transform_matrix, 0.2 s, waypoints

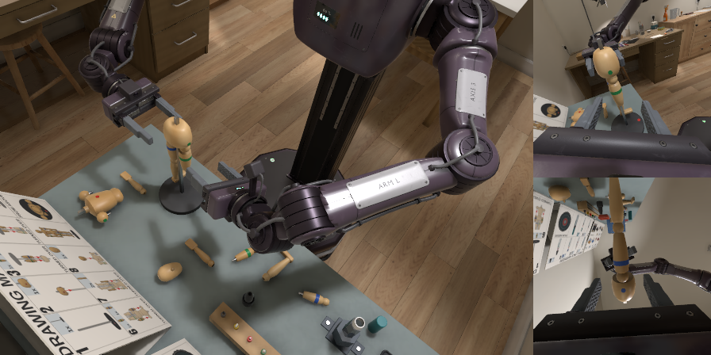R 541 -145 209, 7 100 -3, -100 7 -1, 67. L 550 -14 191, -26 -91 -31, -89 35 -30, 62. Base. Camera 887 284 827, -52 -26 -81, -60 79 13
right matrix: 0.005 -0.998 0.067 0.541 -0.028 0.067 0.997 -0.145 -1.000 -0.007 -0.027 0.209; gripper: 0.067
left matrix: -0.380 -0.889 -0.257 0.550 -0.202 0.351 -0.914 -0.014 0.903 -0.295 -0.313 0.191; gripper: 0.062
base: 0.000 0.000 0.000

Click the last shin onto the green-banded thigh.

right matrix: 0.017 -0.996 0.086 0.541 -0.079 0.085 0.993 -0.124 -0.997 -0.024 -0.077 0.234
left matrix: -0.563 -0.767 -0.308 0.548 -0.253 0.515 -0.819 0.020 0.787 -0.383 -0.484 0.171; gripper: 0.038
